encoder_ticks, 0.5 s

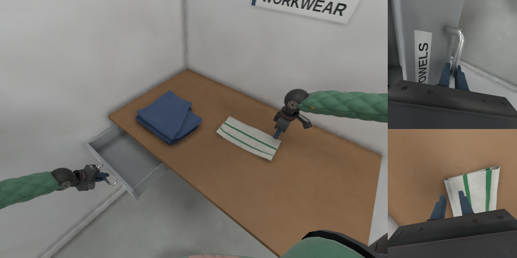R joints 78 78 -104 113 -103 68 -4, 608 -508 862, 0 0 -100, -67 74 0, 30. L joints 57 68 -103 108 59 -18 -88, 619 354 691, 38 -45 -81, -52 62 -59, 12. Torso joints 756. Base. Head -10 48. Camera 138 -15 1513, 65 -12 -75, -17 -98 0
2940,2934,870,3335,877,2818,2003,30,2698,2826,875,3274,2721,1849,1042,12,756,0,0,2048,1934,2593

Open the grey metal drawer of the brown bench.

2940,2934,870,3335,877,2818,2003,30,2701,2856,856,3283,2742,1868,1006,8,756,0,0,2048,1934,2593
